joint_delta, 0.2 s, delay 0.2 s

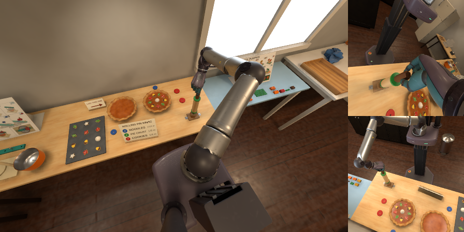R joints 57 70 53 63 148 -100 35, 478 -250 315, 0 -1 -100, -71 70 0, 9, tips 14 30 124, 16 63 125, 6 45 63, -10 42 56, -22 41 52. Torso joints 933. Base. Camera 6 125 983, 47 -20 -86, -39 -92 0

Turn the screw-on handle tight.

R693560675622490717964491t505526490i503475490m500500499r500501499l500501499 B500500500
